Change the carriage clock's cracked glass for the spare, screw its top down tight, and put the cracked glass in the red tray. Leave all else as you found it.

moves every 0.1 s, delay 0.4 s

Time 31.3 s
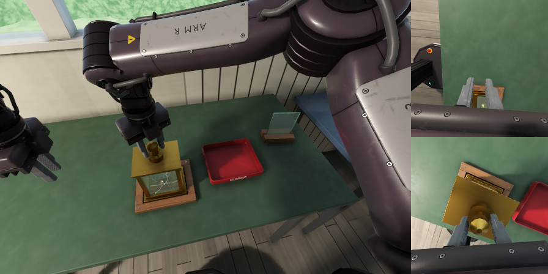C548 R462600328500600500588500547038e531515303 L407595307500600500480500598020e377515240 E492548

R502499499500503500500
R502499499500499500500
R502499499500489500500e498495497
R502499499500477500500
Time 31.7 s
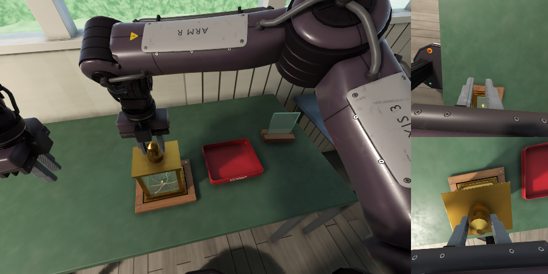C548 R462600328500600500600500510038e532520306 L407595307500600500480500598020e377515240 E492548

R502499499501463500500
R502499499500452500500e497489492
R502499499500448500500
R501499498500448500500
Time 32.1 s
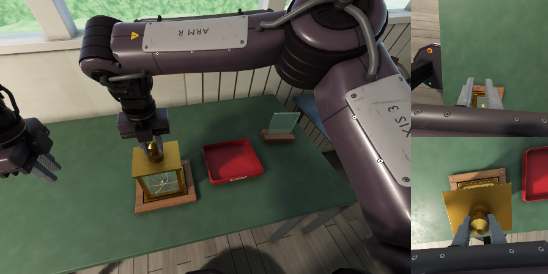C548 R462600328500600500596500526029e532519306 L407595307500600500480500598020e377515240 E492548

R501499498500448500500
R501499498500448500500e495487490
R501499498500448500500
R501499498500447500500
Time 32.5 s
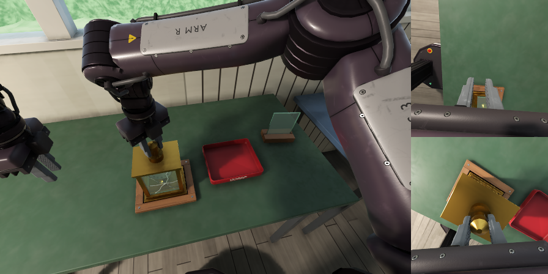C548 R462600328500600500552500586029e531514303 L407595307500600500480500598020e377515240 E492548

R501499498500447500500e494489488
R501499497500448500500
R501499497500448500500
R501499497500447500500e493489486
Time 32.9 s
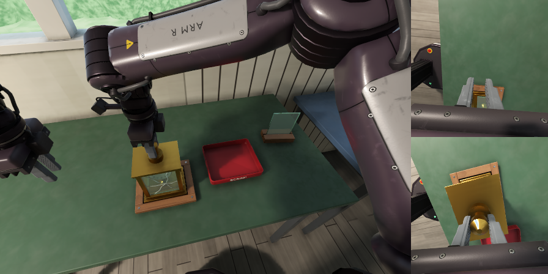C548 R462600328500600500474500597029e530509298 L407595307500600500480500598020e376515240 E492548

R501499497500448500500
R502499497500448500500e495495493
R502499497500447500500e497500500
R502499497499448500500e498503502
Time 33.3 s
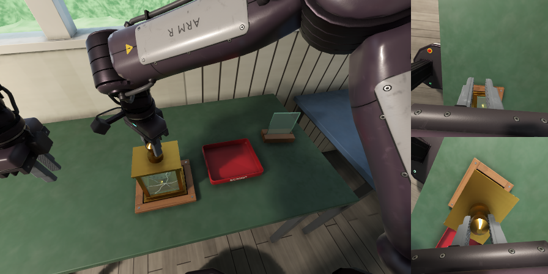C548 R462600328500600500413500548029e528503292 L407595307500600500480500598020e377515240 E492548

R502499496500448500500e497502500
R502499497500448500500e497502500
R502499497500448500500e497502501
R503499497500447500500e497502501
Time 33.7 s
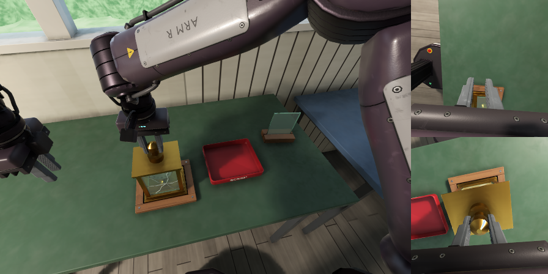C548 R462600329500600500404500471029e528501291 L407595307500600500480500598020e377515240 E492548

R503499497500447500500e498502501
R503499497500448500500e497502501
R503499497500448500500e497502502
R503499497500448500500e497502500
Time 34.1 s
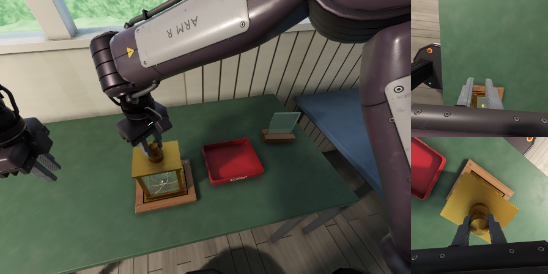C548 R462600328500600500455500411029e528501290 L407595307500600500480500598020e377515240 E492548

R503499498500448500500e497502500
R503499498500448500500e497502500
R503499498500448500500e497502501
R503499498500448500500
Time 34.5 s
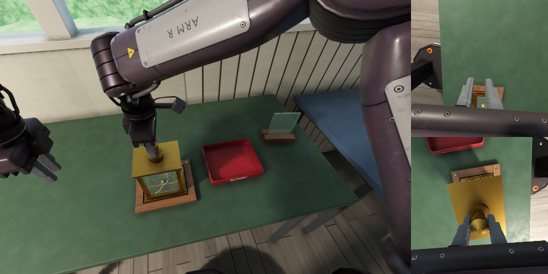C548 R462600328500600500533500405029e528501290 L408595307500600500480500598020e377515240 E492547

R503499498500448500500
R503499499500450500500e493497493
R502499499500459500500e496500498
R502499499500470500510e497502500
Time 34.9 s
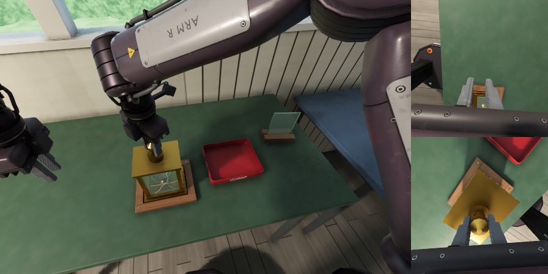C548 R462600328500600500591500458029e527500289 L408595307500600500480500598020e377515240 E492548

R502499499500483500509
R502499499500493500500
R502499499500498500500
hold
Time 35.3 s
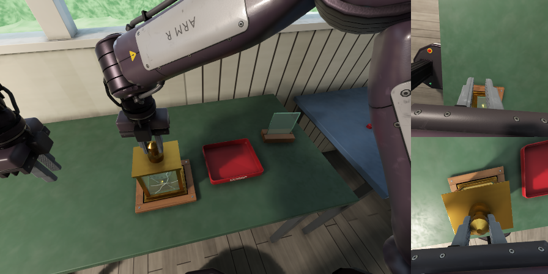C548 R462600328500600500598500519029e526499287 L407595307500600500480500598020e377515240 E492548

hold
hold
hold
hold
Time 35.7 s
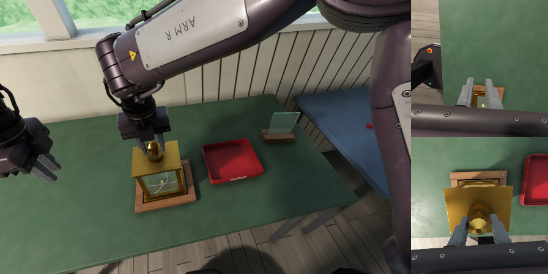C548 R462600328500600500597500526038e525498287 L407595307500600500480500598020e377515240 E492548

R501499499501516500500
R501499499501533500500
R501499499500544500500
R502499499500551500500
R502500499500554500500
R501500499500554501500
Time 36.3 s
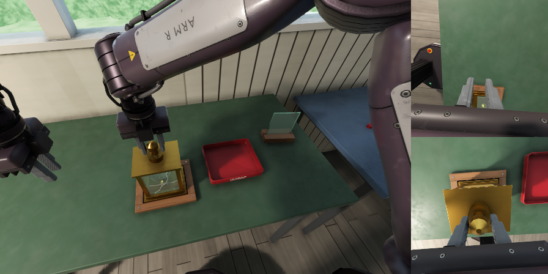C548 R462599328500600500600500509038e526499288 L407595307500600500480500598020e377515240 E492548

R501499499500554500500
R502499499500554500500
R501499498500554500500
R501499498500554500500
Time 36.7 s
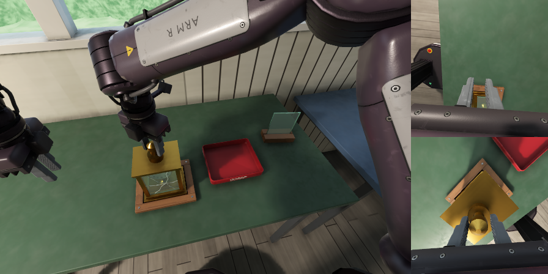C548 R462600328500600500577500436038e529504294 L407595307500600500480500598020e377515240 E492548

R501500499501554500500
R501500499501554500500e499511508
R501499499500554500500e498507504
R502499499500554500500e497504501
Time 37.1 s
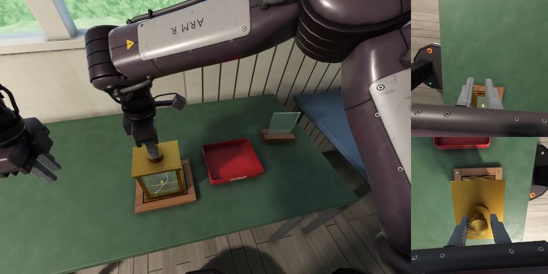C548 R462599328500600500505500400038e531510300 L407595307500600500480500598020e377515240 E492548

R502499499500554500500e497501499
R501499499500554500500e497500499
R501499499500555500500e497501500
R501500499500555500500e497500499
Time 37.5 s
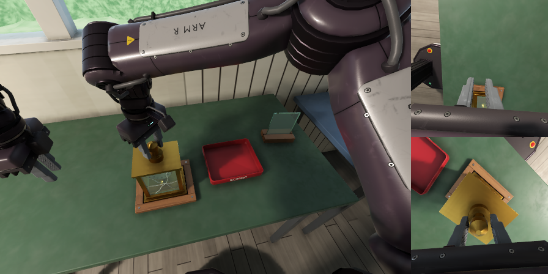C548 R462600328500600500429500429038e531513302 L407595307500600500480500598020e377515240 E492548

R501500499500554500500e498503501
R502499498500554500500e498503501
R502499499500554500500e498500499
R502499499500554500500e497499499
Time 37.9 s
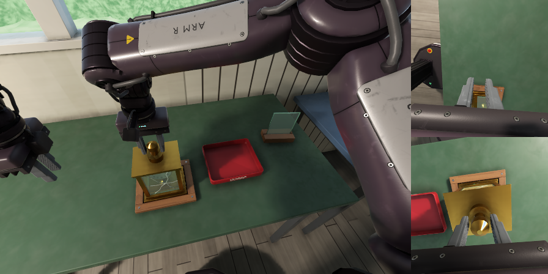C548 R462599328500600500400500505038e531513302 L407595307500600500480500598020e377515240 E492548

R501499499500554500500e497501500
R501500499500554500500e497502500
R501500499500555500500e498502500
R501499499500555500500e498502501
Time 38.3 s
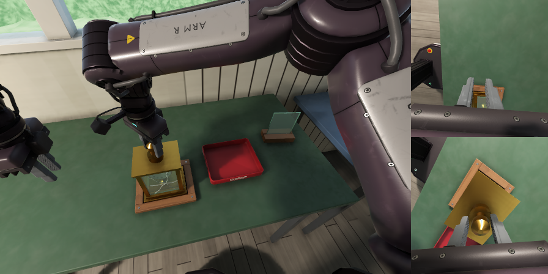C548 R462599328500600500437500577038e531513302 L407595307500600500480500598020e377515240 E492548

R501499499500554500500e498502501
R502499499500554500500e498500499
R502500499500554500500
R501499499500553500500e499510506
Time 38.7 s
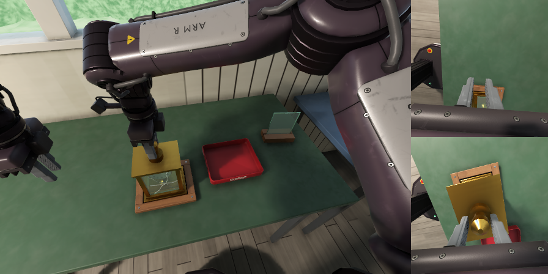C548 R462600328500600500515500599038e531513302 L407595307500600500480500598020e377515240 E492548

R501500499500547500500
R501500499500539500462
R501500498500524500500e499513506
R502499498500510500500e499513506
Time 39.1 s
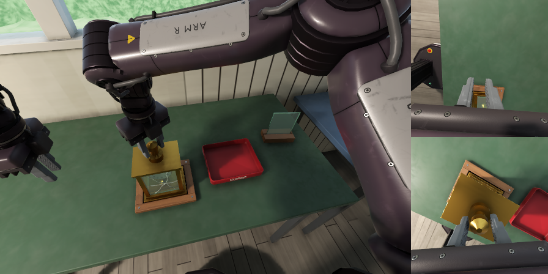C548 R462600328500600500583500556038e532515303 L407595307500600500480500598020e377515240 E492548

R502499499500503500500
R502499499500498500500
R502499499501483500500e497494496
R502499499501467500500
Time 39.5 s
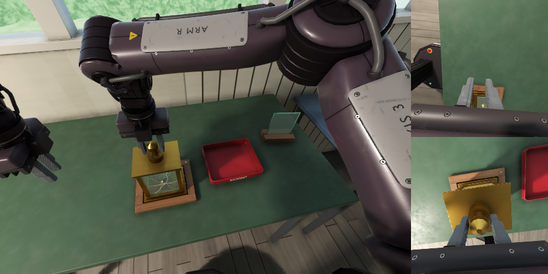C548 R462600328500600500599500511038e532520306 L407595307500600500480500598020e377515240 E492548

R502499499500455500500
R501499499500448500500e495488492
R501499499500446500500
R501499499500446500500
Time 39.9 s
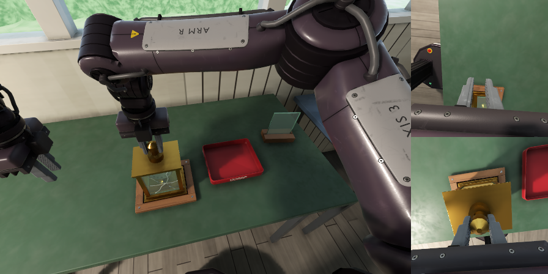C548 R462599328500600500596500527029e533518305 L407595307500600500480500598020e377515240 E492548

R501499499500446500500e495487489
R501499498500445500500
R501499498500445500500
R501499498500446500500
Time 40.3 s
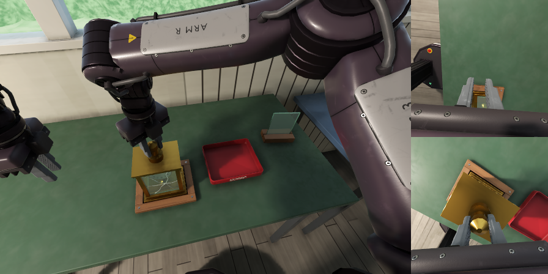C548 R462600328500600500549500587029e531513302 L407595307500600500480500598020e376515240 E492548

R501499497500446500500e493487487
R501499497500446500500
R501499497500445500500
R501499496500445500500
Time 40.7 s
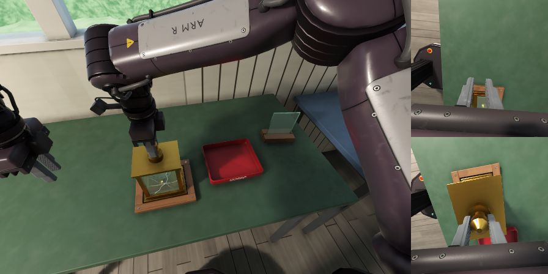C548 R462599328500600500468500595029e530507297 L407595307500600500480500598020e377515240 E492548

R501499496500446500500e494495491
R502499496500446500500e496500497
R502499496500445500500e498502501
R502499496500446500500e497501501
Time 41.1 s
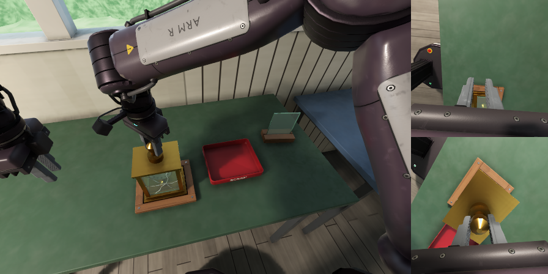C548 R462600329500600500408500540029e528502291 L407595307500600500480500598020e377515240 E492548

R502499497500446500500e497501500
R503499497500446500500e498503501
R503499497500446500500e498502501
R503499497500446500500e498501501
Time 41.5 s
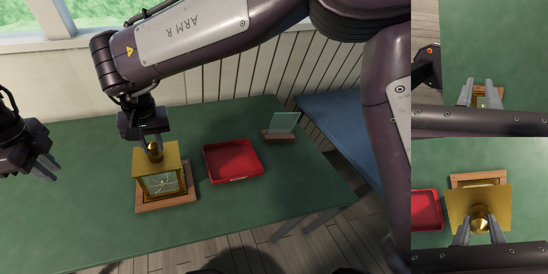C548 R462599328500600500409500459029e527501290 L407595307500600500480500598020e377515240 E492548

R503499497500446500500e498502501
R504499497500446500500e499503502
R504498498500446500500e498502501
R504498498500446500500e498501501
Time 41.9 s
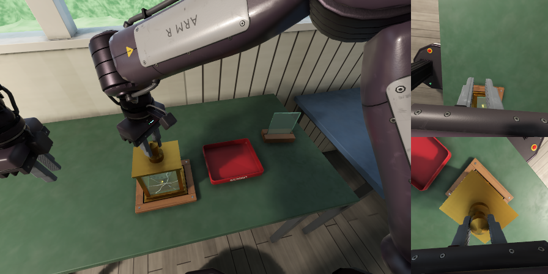C548 R462599328500600500469500405029e528501290 L408595307500600500480500598020e377515240 E492548

R504497498500446500500e497501499
R503497499500446500500e497500498
R503496499500446500500
R503496499500447500500
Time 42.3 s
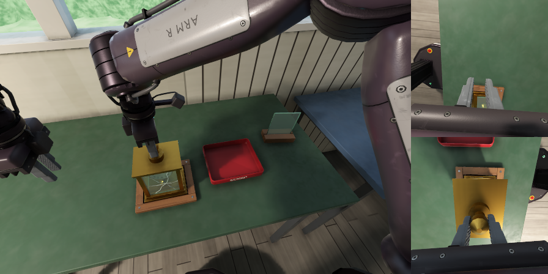C548 R462599328500600500550500413029e528501290 L408595307500600500480500598020e377515240 E492548

R502496499500452500500e495497494
R502497499500460500500e496501499
R502498500500477500500
hold
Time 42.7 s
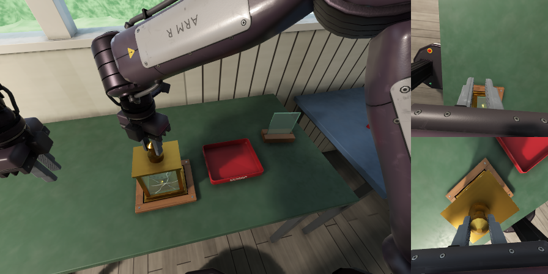C548 R462599328500600500598500478029e526498286 L408595307500600500480500598020e377515240 E492548

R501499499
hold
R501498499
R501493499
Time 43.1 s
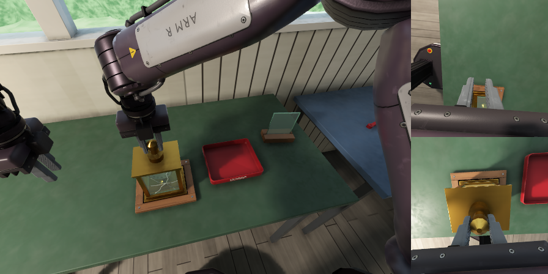C548 R462598328500600500597501526029e526498286 L407595307500600500480500598020e377515240 E492548

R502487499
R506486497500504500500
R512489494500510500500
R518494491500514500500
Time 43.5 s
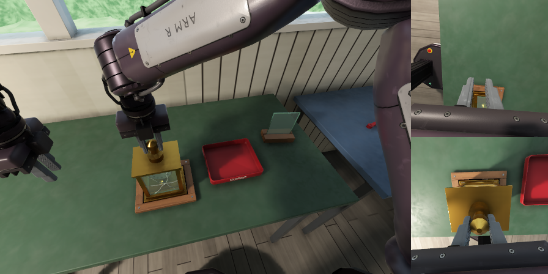C548 R462597328500600500597500526029e526497285 L407595307500600500480500598020e377515240 E492548

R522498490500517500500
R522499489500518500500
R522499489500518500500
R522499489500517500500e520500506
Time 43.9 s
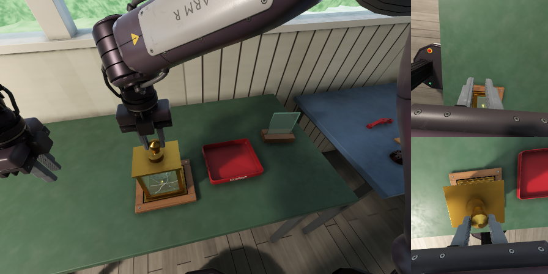C548 R466593326500600500599500513030e531494284 L407595307500600500480500598020e377515240 E492548

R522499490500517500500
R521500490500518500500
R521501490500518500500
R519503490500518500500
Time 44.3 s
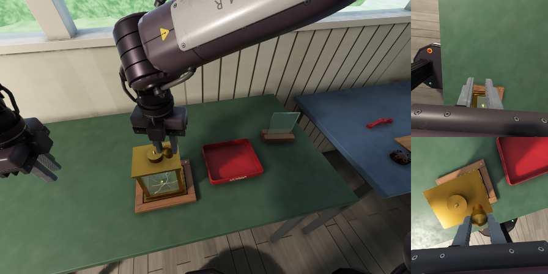C548 R475593322500600500599500485028e541492286 L407595307500600500480500598020e377515240 E492548

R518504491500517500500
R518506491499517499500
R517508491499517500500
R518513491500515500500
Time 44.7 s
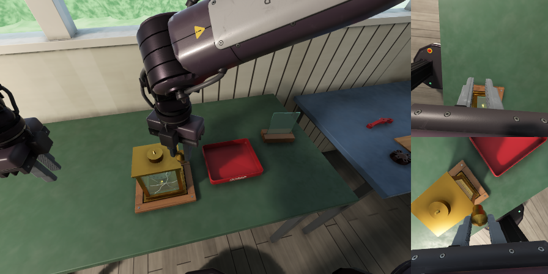C548 R484594318499600501591501459028e550492287 L407595307500600500480500598020e376515240 E492548

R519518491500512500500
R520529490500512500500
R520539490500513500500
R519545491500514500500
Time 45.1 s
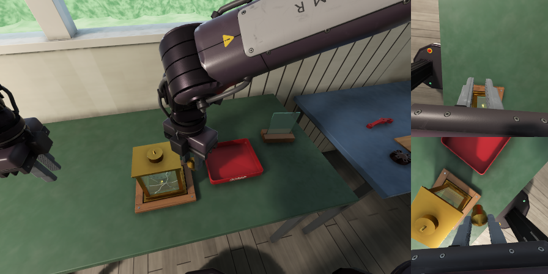C548 R491598314500600500578500437028e557494289 L407595307500600500480500598020e376515240 E492548

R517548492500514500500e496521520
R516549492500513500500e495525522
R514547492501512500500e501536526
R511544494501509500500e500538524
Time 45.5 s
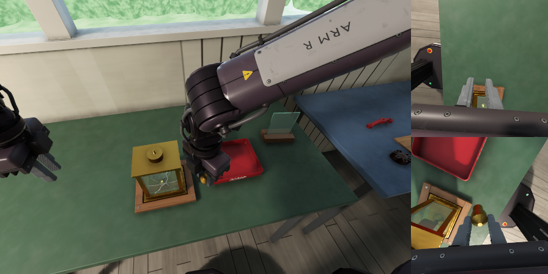C548 R499614310500600500564500423028e561501296 L407595307500600500480500598020e376515240 E492548

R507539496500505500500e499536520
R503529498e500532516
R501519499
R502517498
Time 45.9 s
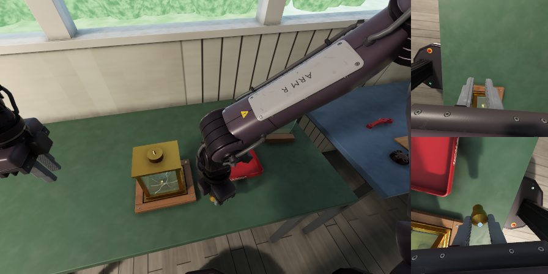C548 R505636307500600500549500413028e560515306 L407595307500600500480500598020e376515240 E492548

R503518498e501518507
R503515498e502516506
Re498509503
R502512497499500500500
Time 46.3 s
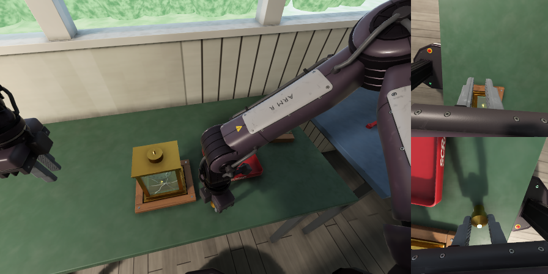C548 R505644308500600501547501412029e560524311 L407595308500600500480500598020e376515241 E492548

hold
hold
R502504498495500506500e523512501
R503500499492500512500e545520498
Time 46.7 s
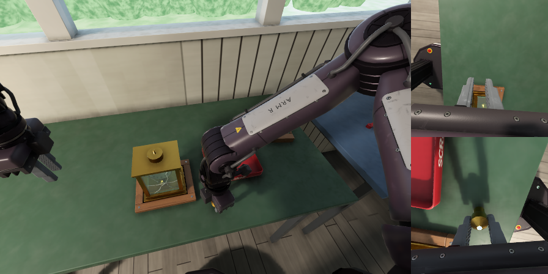C548 R505645308500600501547501412028e561526312 L407595308500600500480500598020e376515241 E492548

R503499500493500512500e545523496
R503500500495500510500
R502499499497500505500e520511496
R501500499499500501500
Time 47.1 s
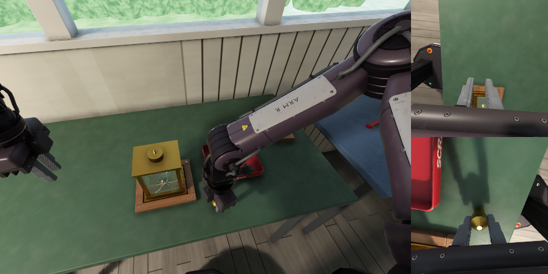C548 R506645308492600495547500412028e571530311 L407595308501600500480500598020e377515241 E492548

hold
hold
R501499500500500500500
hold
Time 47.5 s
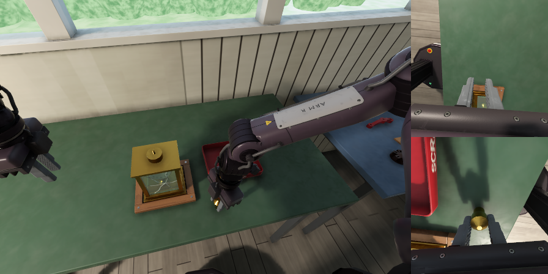C548 R506645308483598491546499411028e580535309 L407594307500600500480500598020e376515240 E492548

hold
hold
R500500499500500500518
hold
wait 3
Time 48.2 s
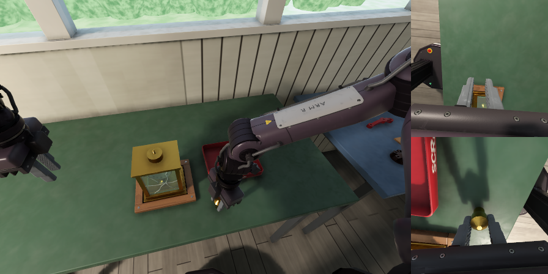C548 R507645308484598490546499411028e580535309 L407594307500600500480500598020e376515240 E492548

hold
R501499499500500501516
R501494499
R500487499
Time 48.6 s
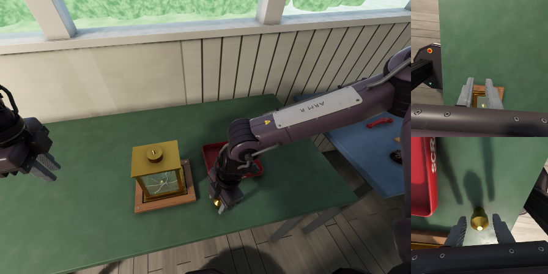C548 R507645308484598490546499411046e580535309 L407594307500600500480500598020e376515240 E492548

R500478499
R501470499
R499465500500501500500
R497465501500504499500
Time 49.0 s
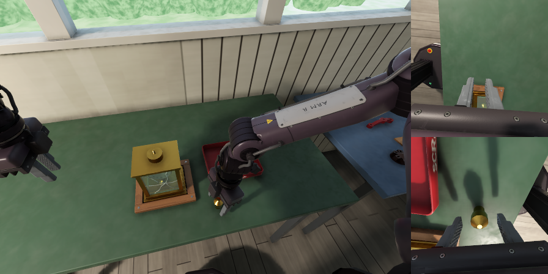C548 R506642308483598490546499411062e581534308 L407594307500600500480500598020e376515240 E492548

R494468503500509498500
R491472504501514496500
R489474505501517495500
R488474505501517495500e482484500
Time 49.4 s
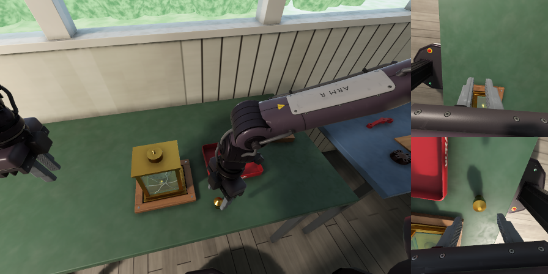C548 R506628309483598491544499410062e584527304 L407594307500600500480500598020e376515240 E492548

R488474505501517496500e482484499
R489474505501517496500
R489475505500517495500
R488476506500517495500
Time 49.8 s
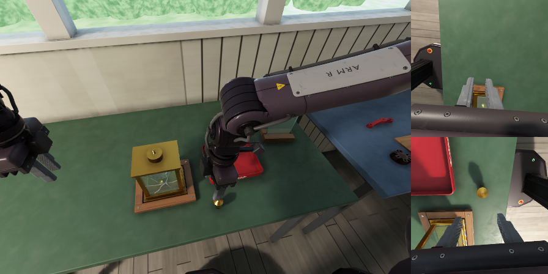C548 R501616311488599496521498402062e579520304 L407594307500600500480500598020e376515240 E492548

R487478506501517496500
R485481506501517496500e474485496
R482483507500515496500e469481493
R478485509500513497500e469487495
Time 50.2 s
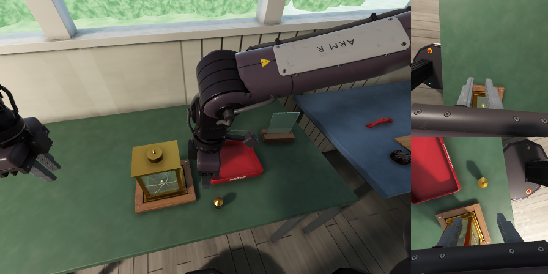C548 R495605314495600498494498400062e570514304 L407594307500600500480500598020e376515240 E492548

R470488512501512499500e464496500
R461492516501512500500e457501501
R456496518500511500500e451502498
R456499517500511500500e449502493
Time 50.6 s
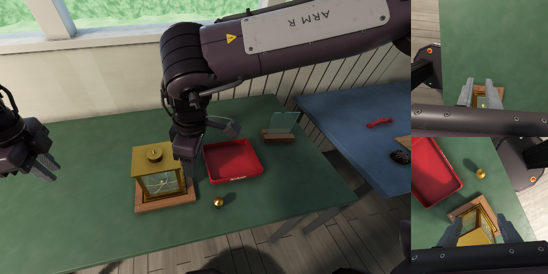C548 R487597318500600500471500404062e558508302 L407594307500600500480500598020e376515240 E492548

R465505514501509501500e459506494
R477511509501506501500
R490516504
R499519501
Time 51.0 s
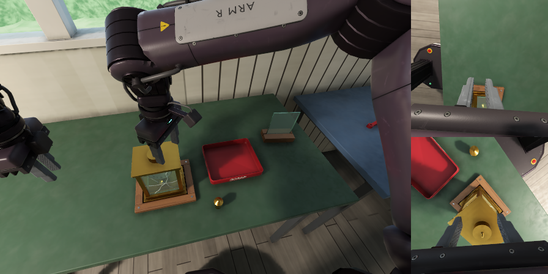C548 R468595325501600499454500411062e538508300 L407595307500600500480500598020e377515240 E492548

R502518500
R501514499
R501508498
hold
